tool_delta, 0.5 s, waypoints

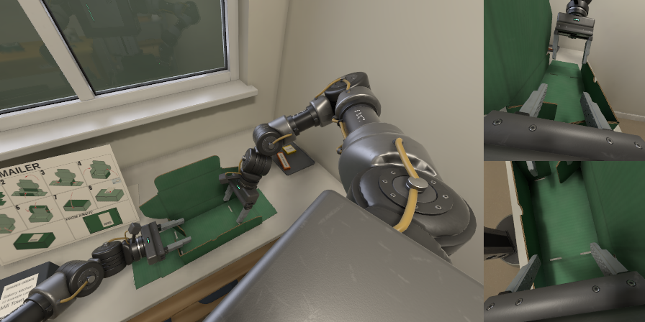R -31 621 381, -37 91 -21, -49 0 87, 90. L -192 628 300, 85 20 49, 49 7 -87, 60. Base. Camera 1470, 0 71 70, 100 0 0

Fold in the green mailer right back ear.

R433541475500501500503 L484504502501499499502 B500500500
